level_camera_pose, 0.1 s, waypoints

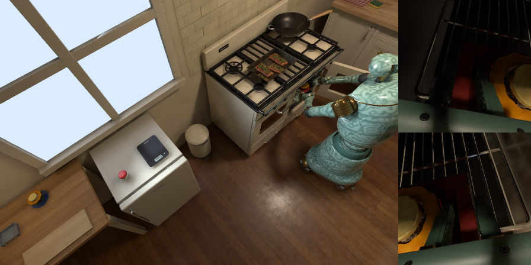R 905 1701 1538, -49 63 61, 78 0 62, 30. L 689 1701 1364, -49 61 62, 78 0 62, 30. Base. Camera 2218, -11 85 51, 99 13 0
R726925634451563561578500562030 L672925591451561562578500562030 B500500500

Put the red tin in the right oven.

R726925634452562562578499562030 L672925591452562561579500562030
